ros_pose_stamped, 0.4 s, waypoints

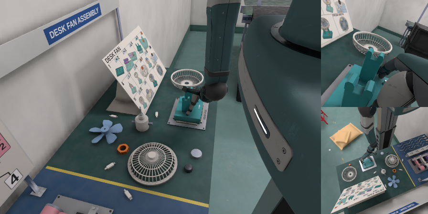R 205 -451 51, 37 -13 -92, -19 -98 6, 96, tips 18 -11 124, 21 105 125, 6 104 125. Base. Camera 222 256 608, 13 -77 -63, -99 -14 -4
pose: {position: {x: 0.2054, y: -0.4514, z: 0.0509}, orientation: {x: 0.976, y: -0.090, z: 0.192, w: 0.049}}
gripper: {position: 0.0960}
thumb: {thumb_x: 0.0179, thumb_y: -0.0109, thumb_z: 0.1236}
index: {index_x: 0.0209, index_y: 0.1048, index_z: 0.1245}
middle: {middle_x: 0.0061, middle_y: 0.1037, middle_z: 0.1246}
base: {forward: 0.0000, left: 0.0000, turn_left: 0.000}

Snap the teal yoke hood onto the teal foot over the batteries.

pose: {position: {x: 0.2071, y: -0.4490, z: 0.0518}, orientation: {x: 0.977, y: -0.090, z: 0.191, w: 0.042}}
thumb: {thumb_x: 0.0144, thumb_y: -0.0103, thumb_z: 0.1235}
index: {index_x: 0.0209, index_y: 0.1035, index_z: 0.1253}
middle: {middle_x: 0.0033, middle_y: 0.1046, middle_z: 0.1263}
base: {forward: 0.0001, left: 0.0000, turn_left: 0.000}
